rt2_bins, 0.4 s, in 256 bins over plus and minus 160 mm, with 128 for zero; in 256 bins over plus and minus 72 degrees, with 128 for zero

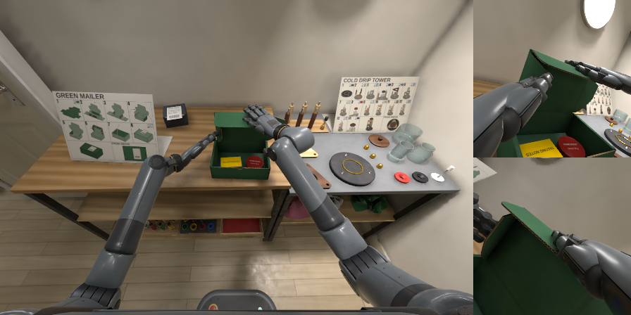R 674 -79 962, 47 25 -85, 76 39 53, 28, tips 58 103 74, 33 143 96, 6 153 101, -22 144 97. L 574 73 926, -1 -90 -44, -96 13 -24, 29, tips 58 -103 74, 33 -144 95, 6 -154 100, -22 -144 97. Base. Head 0 49. Camera 125 1 1434, 66 0 -75, 0 -100 0

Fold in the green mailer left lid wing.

0 128 128 128 128 128 128 188 128 128 128 128 128 129 128 128 128 128 128 128 141 92 127 128 128 150 180 128 128 128 128 130 131 128 128 128 128 128 128 128 128 128 128 128
